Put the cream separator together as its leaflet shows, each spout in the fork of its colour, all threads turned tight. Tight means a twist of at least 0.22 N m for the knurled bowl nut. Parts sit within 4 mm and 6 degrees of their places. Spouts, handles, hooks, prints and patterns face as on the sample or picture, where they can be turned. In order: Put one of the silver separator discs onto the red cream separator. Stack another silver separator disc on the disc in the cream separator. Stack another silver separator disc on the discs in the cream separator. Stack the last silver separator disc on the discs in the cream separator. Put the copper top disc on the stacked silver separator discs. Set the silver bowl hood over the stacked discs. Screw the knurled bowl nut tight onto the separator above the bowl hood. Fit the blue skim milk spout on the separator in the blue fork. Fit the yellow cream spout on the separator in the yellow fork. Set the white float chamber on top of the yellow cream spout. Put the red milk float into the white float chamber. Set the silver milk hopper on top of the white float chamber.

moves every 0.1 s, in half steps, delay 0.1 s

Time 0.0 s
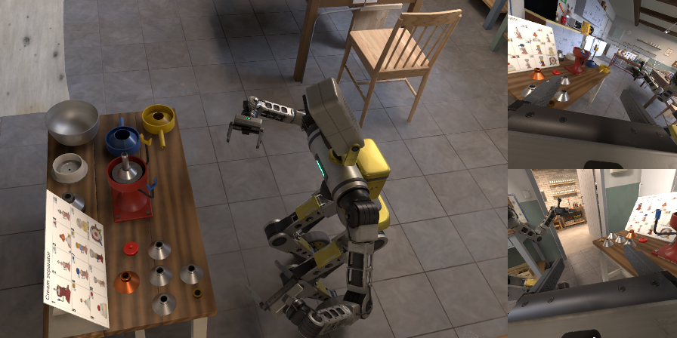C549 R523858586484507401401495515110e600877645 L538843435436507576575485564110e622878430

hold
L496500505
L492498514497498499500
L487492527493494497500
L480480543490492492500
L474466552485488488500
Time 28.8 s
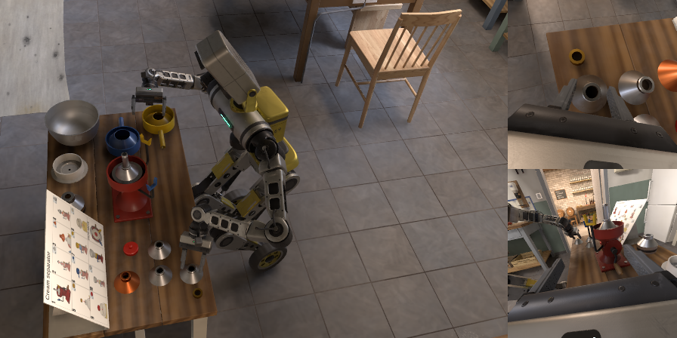C549 R425858621510507401401495490110e485877697 L481903468488580441402500520039e553845474

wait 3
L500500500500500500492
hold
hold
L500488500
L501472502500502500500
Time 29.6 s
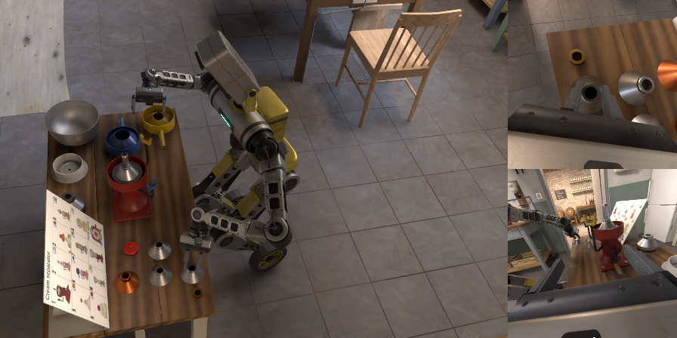C549 R425858621510507401401495490110e485877697 L481903468488580441402500520034e553843474

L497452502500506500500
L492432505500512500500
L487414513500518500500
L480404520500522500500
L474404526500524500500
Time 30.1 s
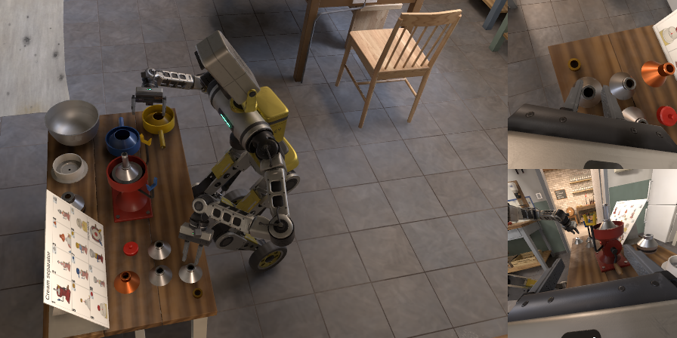C549 R425858621510507401401495490110e485877697 L479886471481580443405500530026e555837473

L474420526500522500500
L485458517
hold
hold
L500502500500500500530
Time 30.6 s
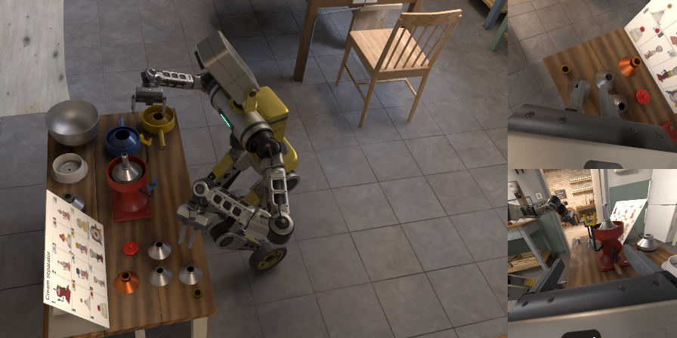C549 R425858621510507401401495490110e485877697 L475872475475580445409500542026e553835472

L502508499500498500500
L503518498500496500500
L506532494500492500500
L507542489500486500500
L513550483500482500500
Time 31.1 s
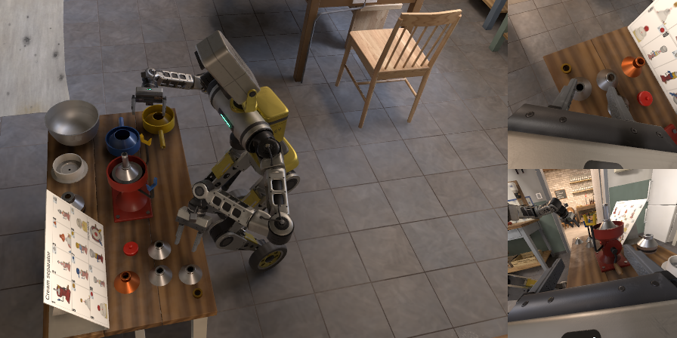C549 R425858621510507401401495490110e485877697 L476877474478580444407500537056e552837472

L517550478500478500500
L518544477500480500500
L515536479500486500500
L511528484500492500500
L506518491500496500500
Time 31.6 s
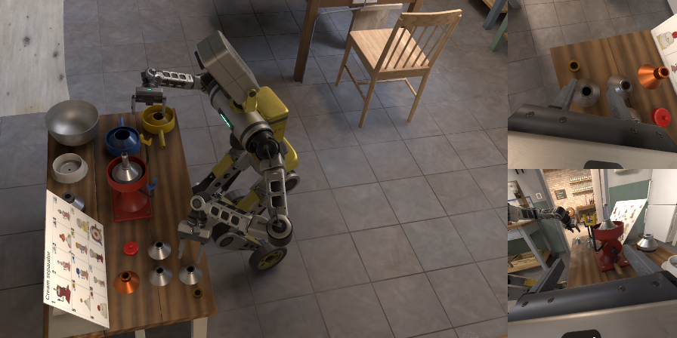C549 R425858621510507401401495490110e485877697 L480889468487580441402500522056e554840473

L503508498500498500500
hold
hold
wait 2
L500508500
L500520500
